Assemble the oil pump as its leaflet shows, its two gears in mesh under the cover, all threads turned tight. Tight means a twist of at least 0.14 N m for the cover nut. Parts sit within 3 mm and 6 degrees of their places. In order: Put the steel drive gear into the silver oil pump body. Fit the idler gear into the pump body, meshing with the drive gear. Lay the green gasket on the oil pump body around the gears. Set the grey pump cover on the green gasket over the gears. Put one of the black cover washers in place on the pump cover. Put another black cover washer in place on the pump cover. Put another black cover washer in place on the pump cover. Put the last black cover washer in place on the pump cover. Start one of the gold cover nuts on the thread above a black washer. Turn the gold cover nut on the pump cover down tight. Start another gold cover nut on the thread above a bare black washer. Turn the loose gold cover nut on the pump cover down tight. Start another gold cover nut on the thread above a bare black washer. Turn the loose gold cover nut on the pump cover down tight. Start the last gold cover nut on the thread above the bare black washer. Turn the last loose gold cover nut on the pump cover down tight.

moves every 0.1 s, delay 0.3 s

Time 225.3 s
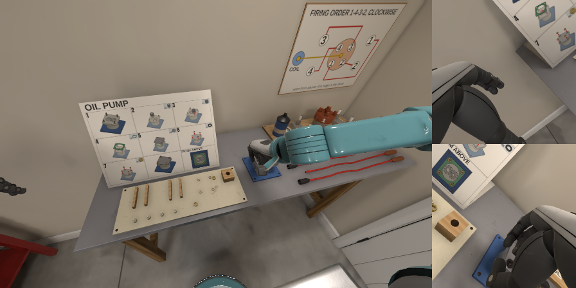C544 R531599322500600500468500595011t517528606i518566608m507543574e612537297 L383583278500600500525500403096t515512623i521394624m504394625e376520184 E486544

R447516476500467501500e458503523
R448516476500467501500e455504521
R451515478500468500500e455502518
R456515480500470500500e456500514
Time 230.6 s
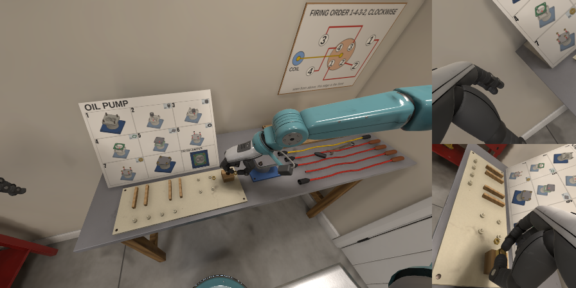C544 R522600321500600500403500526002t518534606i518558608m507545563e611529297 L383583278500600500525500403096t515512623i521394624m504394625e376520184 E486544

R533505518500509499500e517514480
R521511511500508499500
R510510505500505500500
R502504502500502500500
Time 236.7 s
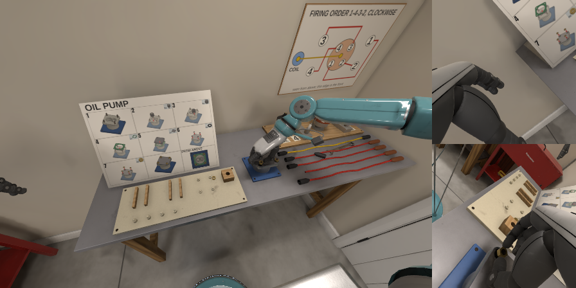C544 R541605331500600501413500451009t517530606i518564608m506544574e607537301 L383583278500600500525500403096t515512623i521394624m504394625e376520184 E486544

R501501499500438499500e457496520
R501501499501438499500
R502499499501438499500
R502500499501438499500e476491507
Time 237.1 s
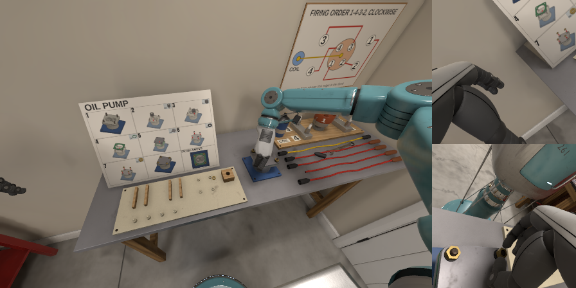C544 R541605330499600500483500401009t517530606i518564608m506544574e589537312 L383583278500600500525500403096t515512623i521394624m504394625e376520184 E486544

R501500500500444500500t500503501i500496500
R501500500500465499500t500505501i500495500
Rt501504500i501495500
Rt501503500i501494500
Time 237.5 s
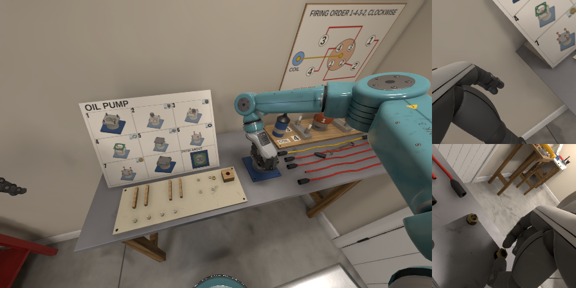C544 R541605330499600500557501418009t517530606i518564608m506544574e581535315 L383583278500600500525500403096t515512623i521394624m504394625e376520184 E486544

Rt501497500i501495500
Rt500500498i500498498
R500500500500506501500t501505497i501495496m500500497
R499501501500527501500t501511495i502492494
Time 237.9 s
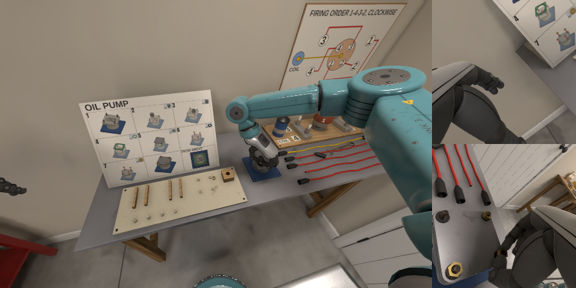C544 R541605330500600500580500440003t517533607i519559609m506544574e578534315 L383583278500600500525500403096t515512623i521394624m504394625e376520184 E486544

R499500501500549500500t501510495i502490494m500500497e510506498
R499500502500560500500t501511495i502489494m500500497
R499500502500562500500m500500497e527505491
R500501502500562500500m500500497
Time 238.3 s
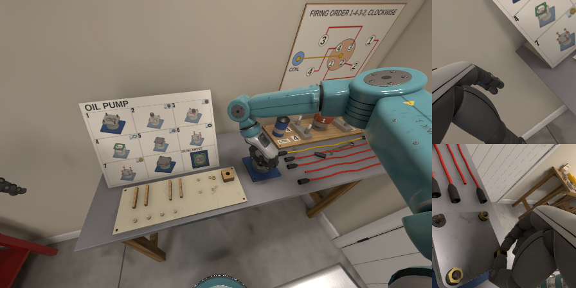C544 R541605330499600500569500428002t518534606i519557608m506544572e580535315 L383583278500600500525500403096t515512623i521394624m504394625e376520184 E486544

R501501502500562500500m500500497e540502482
R501501502500562500500
R501501502500563500500t502510495i497489493m500500497e546498471
R502501501500563501500
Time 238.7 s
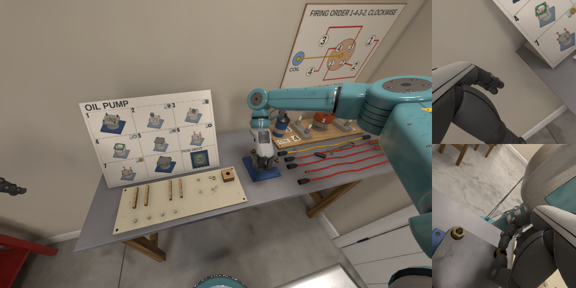C544 R541605330500600501490501400001t517534606i523557608m506544568e590537312 L383583278500600500525500403096t515512623i521394624m504394625e376520184 E486544

R501500501500561501500m500500497
R501499502500556501500e535497467
R502499502500551501500
R502499501501546501500i502489494m500501499
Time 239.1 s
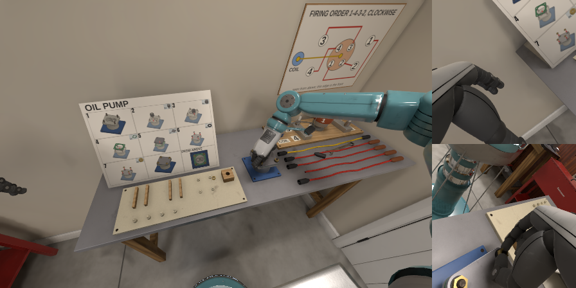C544 R541606331501600501411501454001t517535605i518557608m506544565e612537297 L383583279500600500525500403096t515512623i521394624m504394625e376520185 E486544

R501499501501541501500
R501499500500538501500
R501500500500537501500e508510488
R501500500500538501500
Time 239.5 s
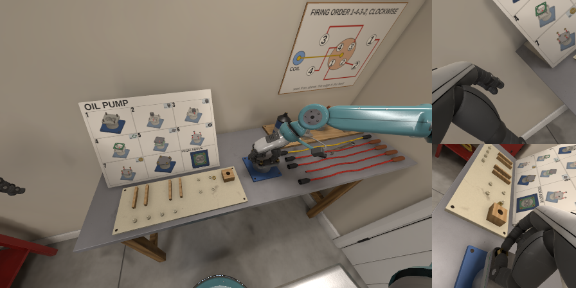C544 R542605331502600500401502516001t518535605i518557608m506544563e620535289 L383582278500600500525500403096t515512623i521394624m504394625e377519184 E486544

R501500500501540500500
R501499500501543500500
R501499500501547501500
R501499500501551501500
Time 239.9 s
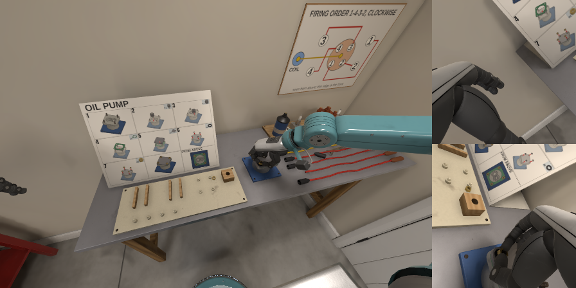C544 R542606331501600499424501565001t518535606i518557608m506545563e623538285 L383583279500600500525500403096t515512623i521394624m504394625e376520185 E486544

R501499499500556501500e463498539
R501499499500560500500
R501499499500562500500
R500500499500562500500e448504534
